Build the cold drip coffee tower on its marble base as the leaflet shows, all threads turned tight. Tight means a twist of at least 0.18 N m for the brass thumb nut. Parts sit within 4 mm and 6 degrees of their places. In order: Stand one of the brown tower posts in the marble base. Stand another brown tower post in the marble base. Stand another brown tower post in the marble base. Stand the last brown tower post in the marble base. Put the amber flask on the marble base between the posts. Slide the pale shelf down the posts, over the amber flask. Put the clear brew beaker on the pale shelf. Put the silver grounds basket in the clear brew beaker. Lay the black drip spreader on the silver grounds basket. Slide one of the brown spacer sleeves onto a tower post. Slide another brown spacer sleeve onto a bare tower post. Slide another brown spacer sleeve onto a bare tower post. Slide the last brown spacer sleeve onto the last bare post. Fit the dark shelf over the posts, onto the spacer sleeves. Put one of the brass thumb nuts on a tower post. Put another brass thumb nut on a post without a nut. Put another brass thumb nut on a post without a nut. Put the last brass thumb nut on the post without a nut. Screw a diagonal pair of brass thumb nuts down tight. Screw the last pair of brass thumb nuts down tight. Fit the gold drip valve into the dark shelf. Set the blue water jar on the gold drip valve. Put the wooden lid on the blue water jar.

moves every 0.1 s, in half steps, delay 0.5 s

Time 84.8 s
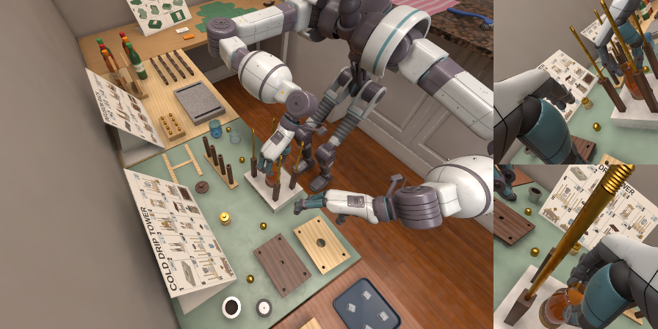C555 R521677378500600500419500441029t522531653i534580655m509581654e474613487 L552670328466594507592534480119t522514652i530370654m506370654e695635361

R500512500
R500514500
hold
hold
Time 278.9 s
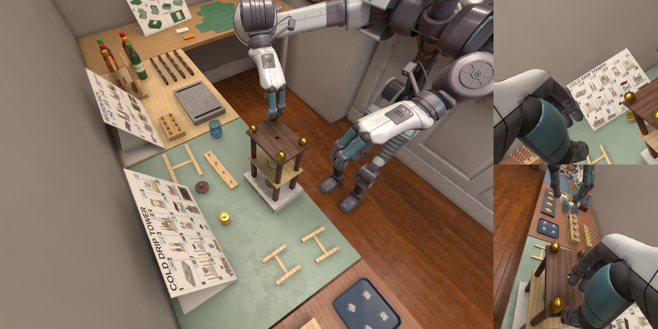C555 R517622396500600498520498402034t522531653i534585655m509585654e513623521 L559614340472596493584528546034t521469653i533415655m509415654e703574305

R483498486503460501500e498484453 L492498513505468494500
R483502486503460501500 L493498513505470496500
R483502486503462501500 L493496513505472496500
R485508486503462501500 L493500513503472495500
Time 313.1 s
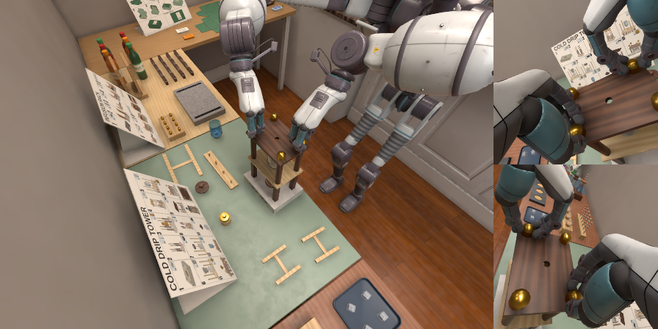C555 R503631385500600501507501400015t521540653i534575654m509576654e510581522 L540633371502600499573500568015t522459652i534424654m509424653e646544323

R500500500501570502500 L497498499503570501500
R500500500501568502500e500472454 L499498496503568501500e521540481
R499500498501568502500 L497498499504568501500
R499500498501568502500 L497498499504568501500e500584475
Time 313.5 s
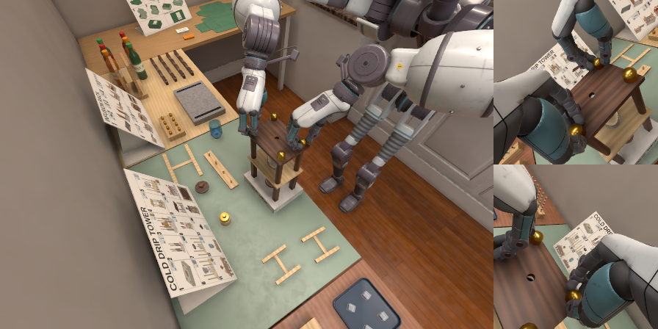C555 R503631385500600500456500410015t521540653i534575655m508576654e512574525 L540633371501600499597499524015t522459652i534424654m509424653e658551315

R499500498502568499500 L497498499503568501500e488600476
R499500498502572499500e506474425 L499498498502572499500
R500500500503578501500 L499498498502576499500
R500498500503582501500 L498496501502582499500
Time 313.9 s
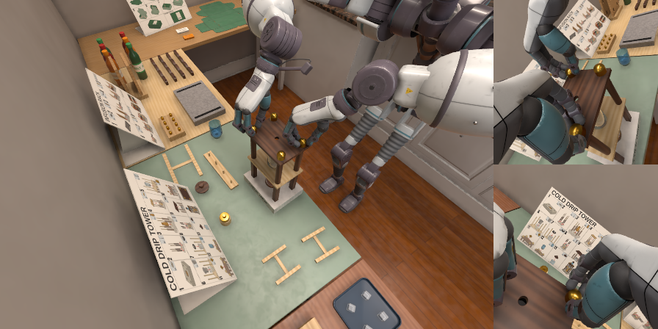C555 R503631385500600499420500441015t522540653i534575654m509576654e512570519 L540633370500600498597499476015t522459652i534424654m509424653e664558311

R500502500504590501500e514486397 L498500501502590499500t501473490i497513496
R501502497504600499500e532444389 L496498501501600497500
R501500497504582501500e538432406 L496498501501582497500
R500500500503544501500 L499496503501544497500
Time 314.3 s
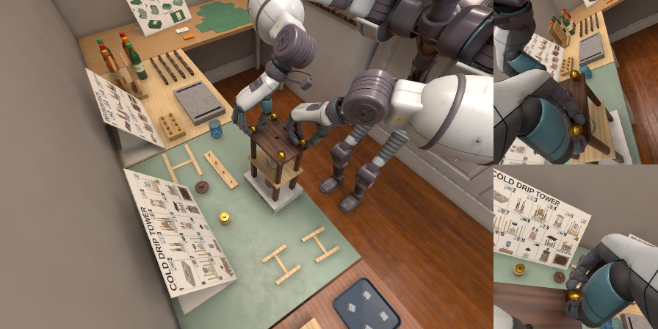C555 R503631385501600499401501485015t522540653i534575654m509576654e512566507 L540632370500600499575499433015t522459652i534424654m509424653e662574307

R501500504
hold
Lt500480493i498510496m499510496
Lt500483494i499508497m499509496
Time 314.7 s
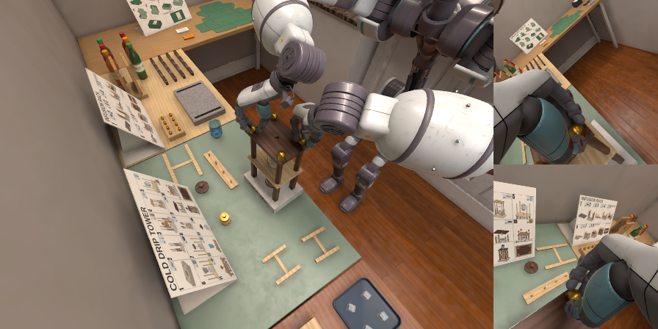C555 R503631385501600499411501546015t522540653i534575654m509576654e516561489 L539633370499600500521500402015t522459652i534424654m509423653e650584310

hold
R502502499 L500496500
R500504500 L501494502
hold
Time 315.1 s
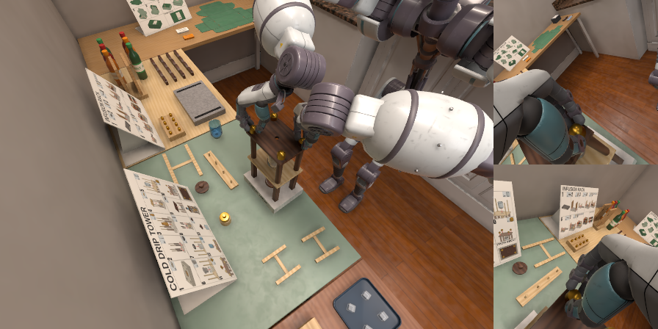C555 R503631385500600499417501555015t522540653i534575654m509576654e518556483 L540633371500600500510500401015t521459652i534424654m509423653e644585312

Lt500481494i498509497
Lt501478492i498511496m500511495
Lt501475491i497512496m500513495
Rt501513496i498494498m500494497 Lt501480493i498510497m500510496
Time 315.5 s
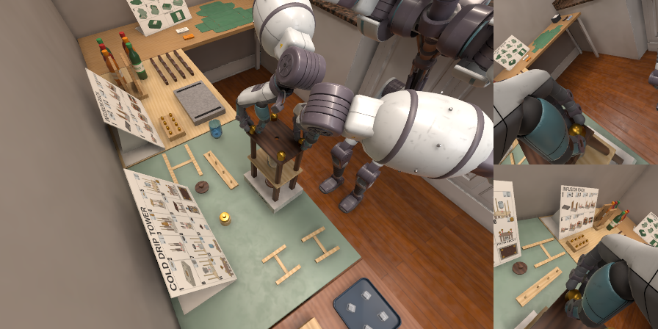C555 R503631385500600500417500555015t522540653i534575654m509576654e519556482 L540633370500600500511500401015t521459652i534424654m508423654e644585312

R500504500500498500500t500504499i499498499m500498499e504488501 L500496500500498500500t500493498i499503499m500503499
R500502500500488500500t500499500i500501500m500501500e506480506 L500494500500488500500t500501500i501500500m499500500
R500500500500454500500 L500494500500454500500i500499500m500499500
R501500502500420500500t500499500i500501500m500501500e490492574 L502494499500420500500t500501500i500499500e572468477
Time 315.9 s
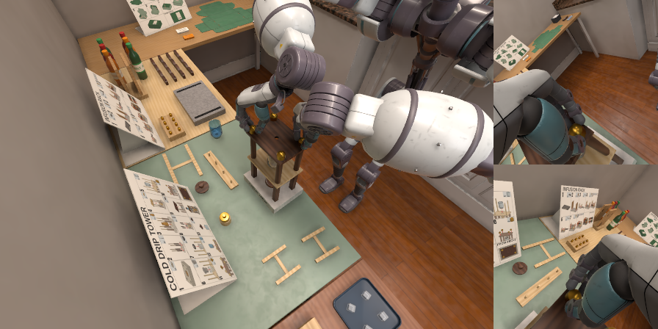C555 R503631385500600500417500555015t522540653i534575654m509576654e519556482 L540632371500600500511500401015t521459652i534424654m508423654e644585312

R501500504500406500500m500501500 L503498501500406500500i500499500m500499500
R501500504498410501500t500498500i500503500m500503500e486508597 L503496503501410502500t500503500i500497500m500497500
R499500503498414501500t499493500i500507500m500507500 L501502502501416502500t500504500i500495500m500495500
R498500501497420499500t499492500m500508500e490518589 L499502498501422504500t501504500e547440498
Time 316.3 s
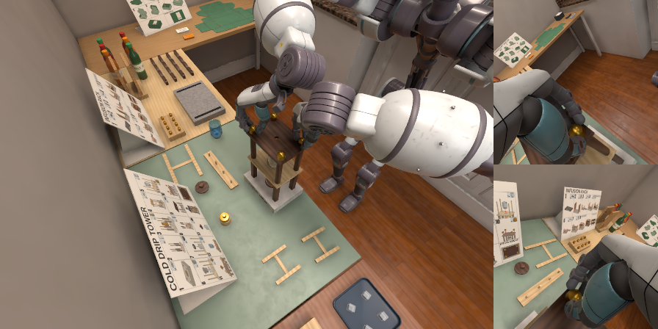C555 R503631385500600500414500550018t522539653i534576654m508577654e519554483 L539632370500600500516500401018t521461652i534423654m508422654e645585312

R498498501497426499500t500495500m500504500 L500502500501426502500t501504501i500497500
R498498501497428499500t500499500m501500500 L502500499501428502500i500498500m501499500
R499498503497428499500e494530569 L503502501501428502500
R499500503497428499500t500501500i499500500 L502502499499428503500t500501500i499499500m501499500e497470509
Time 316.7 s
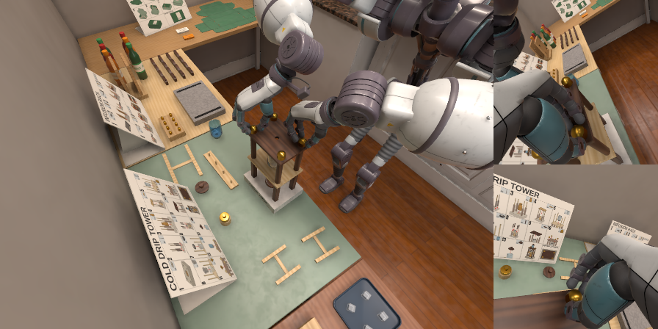C555 R503631385500600501400500492022t522537653i534578654m508580654e517554498 L540631371501600500570499429022t520463652i534421654m508420654e658577308

R498498501497428499500 L500502500498428501500
R497498499497426499500 L500502500498426501500
R496500499497426497500 L500504500498426501500e457464524
R496502501497426497500 L500502500497426499500
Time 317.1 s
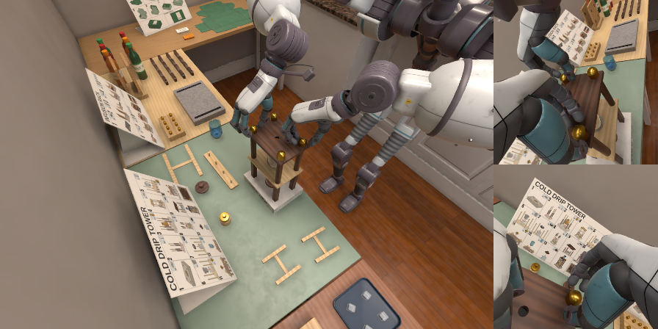C555 R503631385499600502418501443033t521531653i534584654m509585654e515558513 L540631370501600501596499473030t521467653i534417654m509417654e664566309

R498498501497426499500 L498500501497426499500
R498500501497426499500e482582497 L499502503497426499500e432468536
R497500499499426498500 L500502500497426499500
R498504501499422498500 L500502500497422499500e423468547
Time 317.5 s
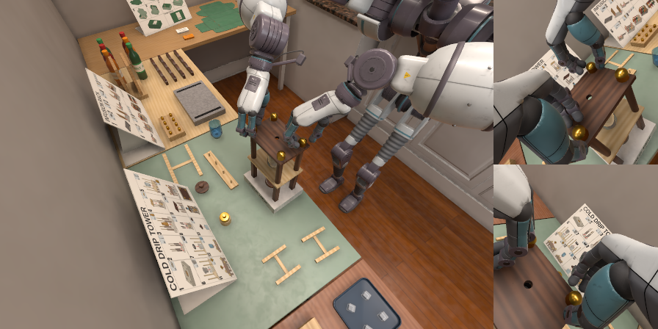C555 R503631385499600502455501411032t521532653i533584654m509584654e514563522 L540631371500600501597500523031t521468653i533416654m509416654e662560311

R497498499499416498500 L500502500497416499500
R498500501501410497500 L500502500497410497500e411478557
R499502498501400497500 L500504500499400496500e409484562
R499502496501390497500t500501500 L498504501499390496500i500499500e411456583
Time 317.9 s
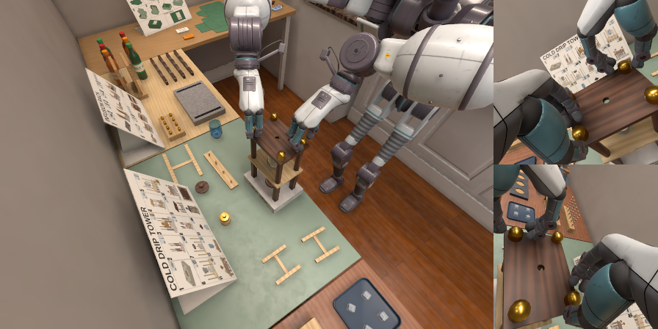C555 R503631385499600500504500400032t521532653i533584654m509584654e512574524 L540631371500600501574499567032t521468653i533416654m509416654e651554317

R499500496502384499500t500504500i500497500m500496500 L500504500499384496500t500496500i500503500m500504500e418434599
R501502497502384499500t500505500i500493500m500493500 L500502500499384496500t500493500i500506500m500507500e425454589
R502500499502418499500t500505500i500491500m500495500 L500498500499416496500t500491500i500510500
Rt500504500i500496500m500495500 L502500499499464496500t500497500i500504500m500505500
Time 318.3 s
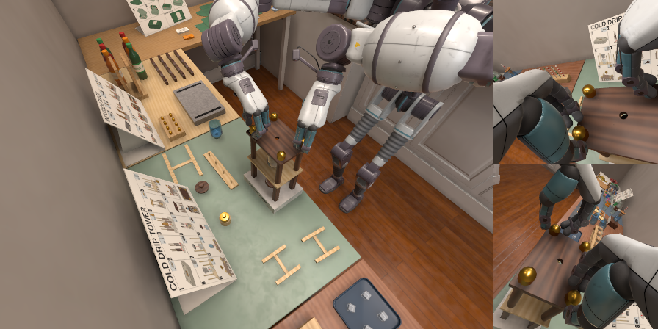C555 R503631385499600500559500419032t521532653i533584654m509584654e509585515 L540631371499600501525499597032t521468653i533416654m509416654e636550325

R500500500504496501500t500501500m500498500 L503502497499498496500i500504500m499500500
R503498501503508501500t501512496i499495498m499495498 L503502501499510498500t501493498i500502499m499503499
R501500502503538501500t502520494i499491497m499492496 L501502502499538498500t502480494i499508498m499508497
R498500501501578502500t501514496i499494498m499494497 L500502500500578500500t503471490i498512496m499513495
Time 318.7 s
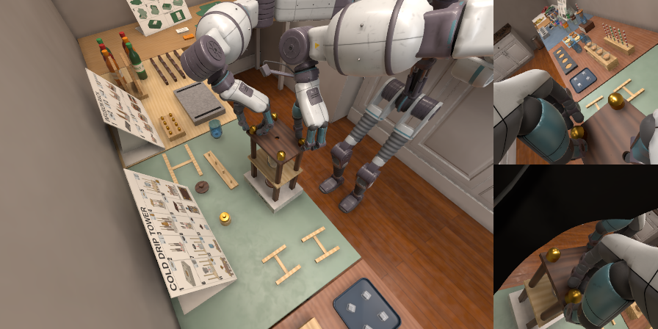C555 R503632385501600498599499484024t522535653i533579654m510580654e510589492 L539632371499600501449498586023t521464653i533420654m509421654e621540341

R499498503500606500500t502515496i499493498m500493498e489494619 L502502499498606501500t503473490i498513495m500513494
R501498504498616501500t502518494i498491497m500492497 L504502501499614503500t503472489i498514495m500513494e581494443
R503498501496610499500t503521493i498490497m499490496 L504502501501610502500t503474490
R501498497496600499500t503525491i498488496m499489495 L501502497501600502500t502474490e588508439
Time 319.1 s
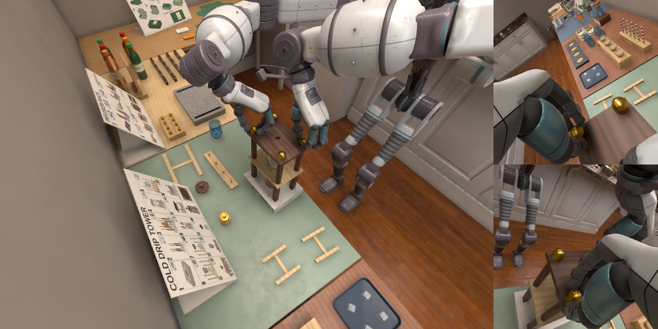C555 R503632385500600499599500487018t522538653i533576654m509577654e511589487 L540632371500600501447499585017t521461653i534424654m508423654e618541343

R499498498496590499500t504528489i498486495m499487494 L501502496501592502500t502475491i497513496m499512495
R499498498496584501500e511456562 L499502498503584501500t502477491i497512496e581522445
R500498500496578501500t503529489i498485495m499486494 L501502497503578501500t501478492m499511495
R502496499496576501500t503528490e512448532 L502502499503576501500t501479493i498511496m500510496
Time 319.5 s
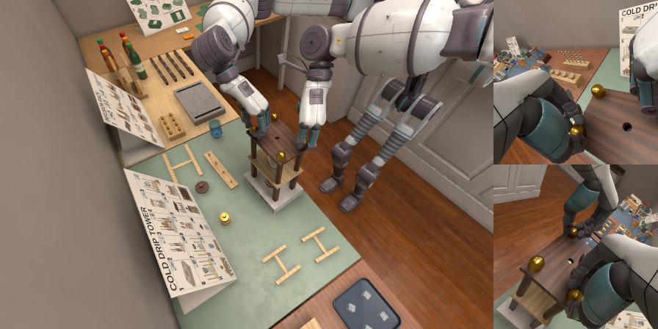C555 R503632385499600502567502426016t521540652i533576654m509577654e509587506 L540632371501600500514500599013t522458652i534424654m509424654e629540336

R500498500498574501500 L501502497503574501500t501480493e570538455
R502498499498574501500e505464503 L501502497503574501500
R499498498499574503500 L501502496503574501500
R499498498499574503500t504526490i497486495 L499502498503574501500m500509496e547536470
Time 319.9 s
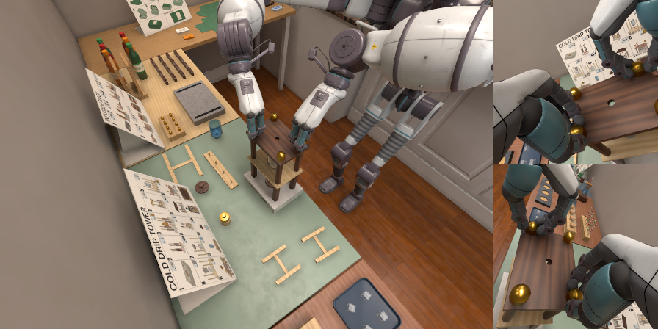C555 R503632385500600501511501401015t521541652i533576654m508576653e510581521 L539632371501600500569499572013t522458652i533424654m508424654e645542325

R499496498501572502500t504526491m500487495 L499502498503572501500t500480493
R499496498501568502500 L499502496503568501500
R499498498501568502500 L499502496503568501500m500510496
R499498498501568502500t503525491i498487496m500488495 L499502498503568501500
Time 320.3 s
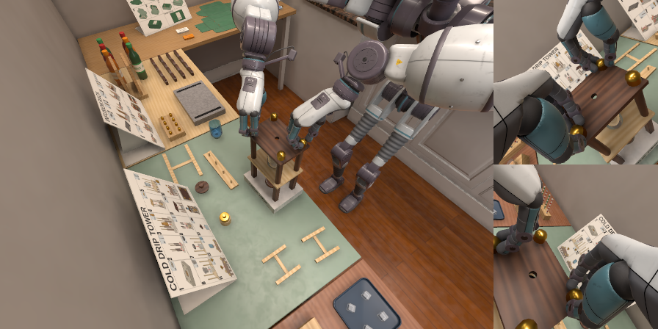C555 R503632385501600500461501408014t521541652i534575654m508576653e512572525 L540632371501600499596499529014t522458652i533424654m508424654e657548317

R499498498501568502500t503524491e504476432 L497502499502568499500
R499498498503570503500t503524492 L497502499502570499500
R500498500503576501500t503523492m500489495 L497502499502574499500
R499498498503580501500i498488496e510480411 L499502498502580499500
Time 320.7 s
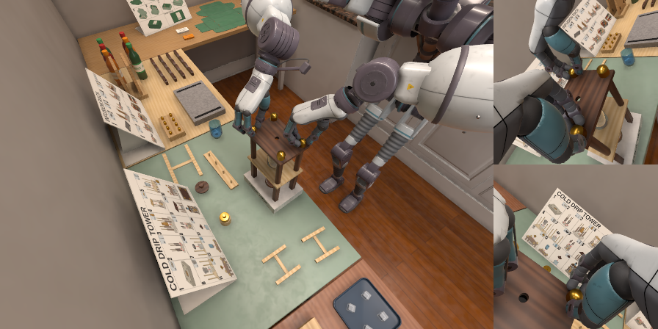C555 R503632385501600500423501437015t521540652i533575654m508576654e513568519 L540632371500600499598499481014t522458652i533424654m509424654e664556312

R499498498503586501500t503522493i498489496m500489496 L498502501501586497500
R499498498503596501500t503521493e521474395 L498502501501598497500e418548520
R500498500503594501500m500490496e531456398 L498502501501594497500
R500498500504560501500e528454430 L498502501501560497500
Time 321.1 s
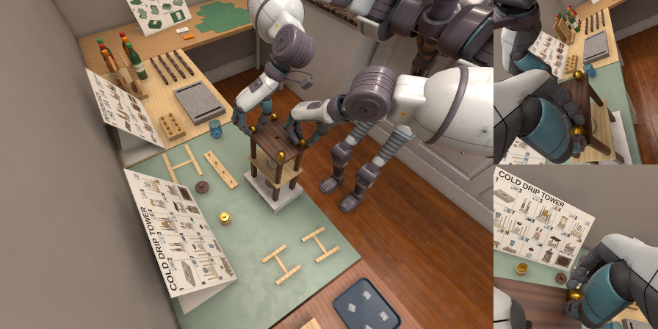C555 R503632385501600500402500480015t521540652i534575654m508576654e513564508 L540632371500600499578500438014t522458652i533424654m509424654e663567309

R502496499504524501500
Rt503520493i498490496 L501502502499504498500
R503498501t502514496i498493498m500493497
hold
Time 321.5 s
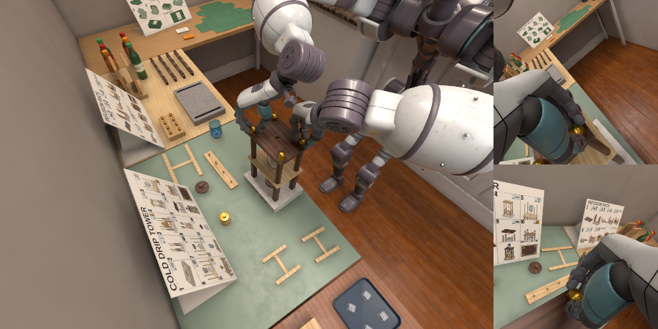C555 R503632385501600499408501540015t521540653i534575654m509576654e515561491 L540632370499600500527500404014t522458652i533424654m509424654e652579310

Rt502516496i498492498m500492497
Rt502516495
R500498500
Rt502515496
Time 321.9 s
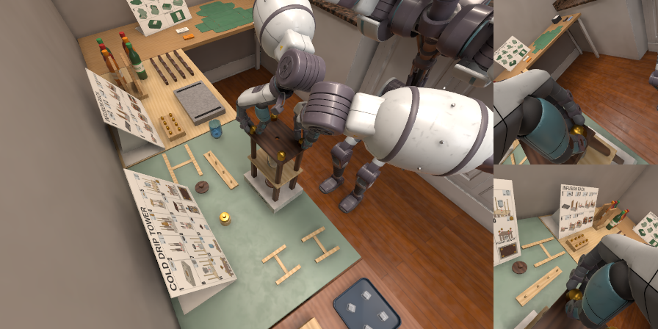C555 R503632385500600500417500556015t521540653i534575654m509576654e519556482 L540632371500600501510501401014t522458652i533424654m509424654e644581312

R498496501
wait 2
Rt502514496i499493497m499493497
Rt502512496i499494497m499494497 Lt500482494i499509497m499509496
R500496500500498500500t501506499i499497499m500497499 L502500499500498500500t500492498i499504499m500504499
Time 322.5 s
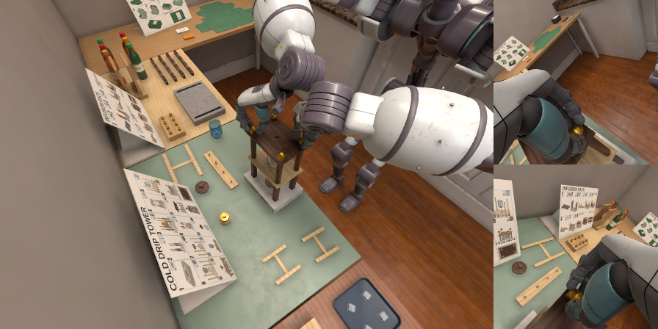C555 R503632385500600500417500556016t521539653i533575655m509577654e519556482 L539632371500600501510501401014t522458652i533424654m509424654e644581312

R500496500500494500500t500499500i500500501m501500500e506482505 L502500499500494500500t500501500i499500500m501500500
R501496502500464500500m501501500e502476533 L502500499500464500500i500499500m500499500
R503494501498426501500i500501500 L500498500500424500500i500499500
R503496503498406501500t499500500m500501500e486498595 L503498501500404500500t501500500i500499500m500499500e583462476
R501496504498408501500t500499500i500502500m500502500 L503498503501408502500t501501500i500498500m500498500
R499500503498414501500t500495500i500507500m500506500e489512592 L501498504501416502500t501506500i500494500m500494500e562442491
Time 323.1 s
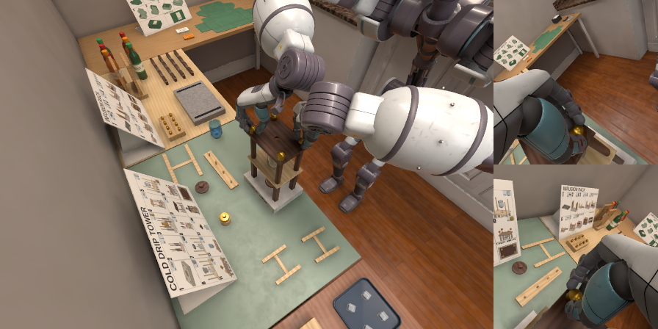C555 R503632385500600500416500555017t521539653i533576654m509577654e519556482 L539632370500600501511501401015t522459653i534424654m509424654e644581312

R498502501497422499500t500494500m500506500 L500500500501422504500t500507500i500492500m500494500
R498502501497426499500t500496500 L499498498501428502500i500495500m500496500e538432507
R500500500497430499500 L500498500501432502500
R501500502497430499500 L501496502499432503500
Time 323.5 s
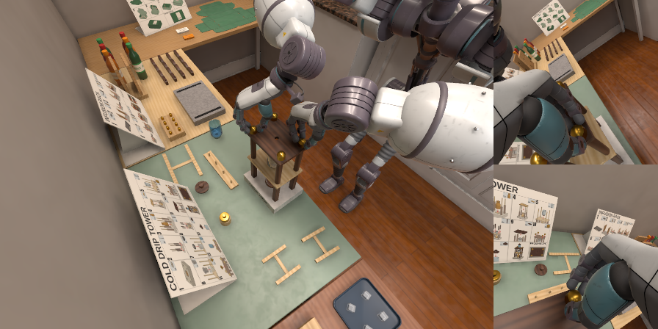C555 R503631385500600501400500510020t521537653i534577655m509579655e518553493 L540632370501600500557499418019t521461653i534422654m509422654e654577309

R501502502497432499500e496528560 L501500502499430503500
R498502501497432499500 L501498502499430503500e490480509
R498500501497432499500 L498500501498430501500e476506503
R497502499499430498500 L499500498498430501500
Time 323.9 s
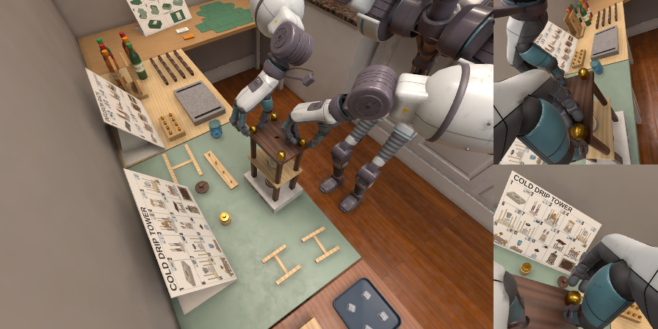C555 R503631385499600501409500458032t521532653i534584655m509585655e516556509 L540632370501600500590499457032t522468653i534415654m509416654e664565309

R497502499499428498500 L497500499500428500500e453476523
R498502501499426496500 L498498501498428501500
R499500503497426497500 L499500503497426499500
R498502501499426498500e480594490 L501500502497424499500e429466541
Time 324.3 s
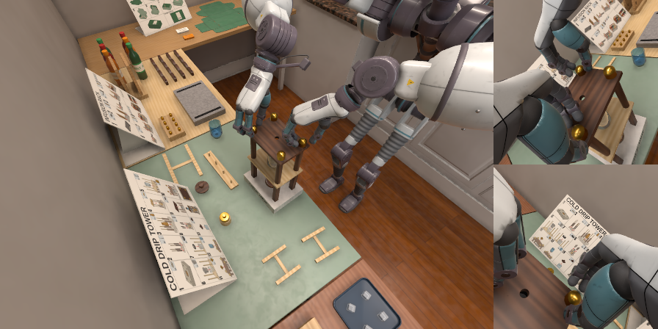C555 R503631385499600501439500421032t521532653i534584655m509585655e515560520 L540631371500600501600500503032t521468653i534415654m509416654e664556312

R497502499499424498500 L498498501497424499500
R498506501501420497500 L498500501497420499500e421470550
R499502498499414498500 L498500501497414499500e415474556
R501502497501406497500 L500500500497406499500
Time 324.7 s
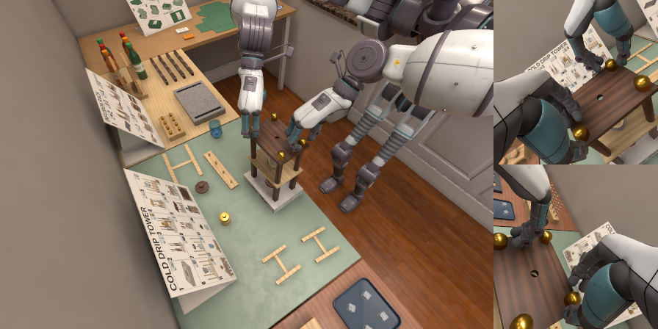C555 R503631385499600501484501401032t521532653i534584655m509585655e513567524 L540632370500600501586499550032t521468653i534415654m509416654e656554315

R502502499501396497500e494530395 L500500500499396496500e410488562
R501502497503388497500t500504500i500497500m500498500 L500502500499388496500t500499500i500501500m500502500e412466580
R501504496504384499500t500507500i500494500m500494500 L498500501499384496500t500495500i500505500m500505500e421442596
R501506497504392499500i500494500 L499500503497394497500t500492500i500508500
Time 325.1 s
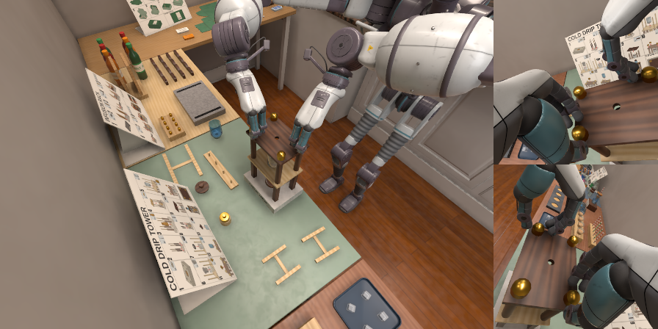C555 R502631385499600500537500407032t521532653i534584655m509585655e510582520 L540632371500600501548499588032t521468653i534415654m509416654e643549322

R502500499502434499500t500505500i500494500m500494500 L501498502497434497500t500491500i500506500m500505500
R504500499504478501500t500505500i500495500m500494500 L502500499499478496500t500497500i500504500m500505500
R502502499504504501500t501507498i499496499m499497499 L502500499499502498500t500504500i500499500m500505500
R503502501503518501500t502519494i498491497m499493496e498494513 L501500502500518500500t501490497i499506498m500505498
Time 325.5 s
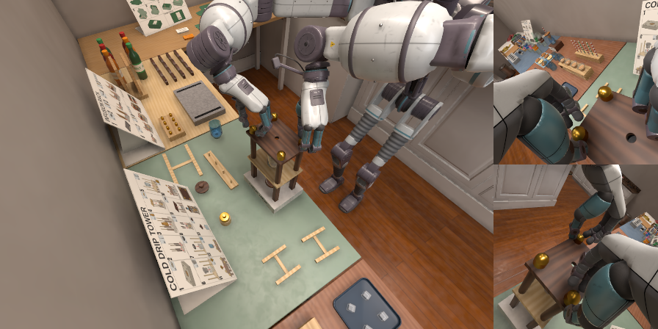C555 R503631385500600498589499454029t521533653i534583655m509584655e509589503 L540632370499600501478498598031t522468653i534416654m509417654e626545334

R501502502500554500500t503527490i498488495m499490494 L500502500500554500500t502477493i498511497m499508496
R499500503500590500500t503522492i499490496m499491496e489494604 L500500500500592500500t502480495i499508498m500505497
R501502502499612498500t503524492i498488496m499488496 L503500501500612500500t501481494i499508497m500507496
R503500501498614501500t503525491i498486495m499487495e497484625 L505500503501614502500t502479493i498511496m500508496e584498440
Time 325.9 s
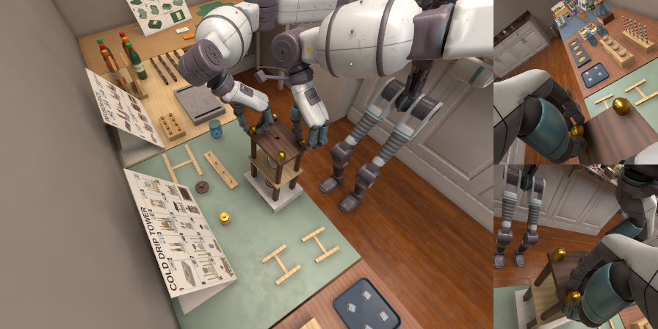C555 R503631385500600499600500491019t521538654i534576655m510577655e511590487 L540632370500600501444500583019t521462653i534422655m509422655e618541343

R502500499496606499500t504528490i497485495m500486495 L502500499501604502500t502477491i498513495m499510495
R500500500496596499500t504527490e509464594 L501500496501596502500t502474490i498514496m499512495e586512439
R500500500496588499500t504526491i497487496m500488495 L499500498501588502500t502473489i498515495m499512495
R500500500496580501500t503524491i498488496 L501500497503582501500t502472489i497516495m499513495e581526445
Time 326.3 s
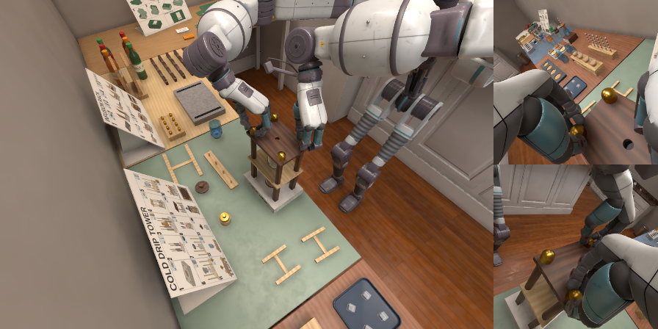C555 R502631385499600501587501450015t521541652i534576654m508577654e509589496 L539632370501600500483500599016t522459652i534423654m509423654e623540340

R502502499496576501500t503523492m499489496 L501500497503576501500i497517494
R502502499498576501500t503521493i498489496m500490496 L501500497503574501500e573532454
R502502499498576501500 L499500498503574501500t502473490i498516495m500511496
R499500498498574501500t503520494i498490497m500491496 L499500498503576501500t502474491i498515495m500510496e562536464
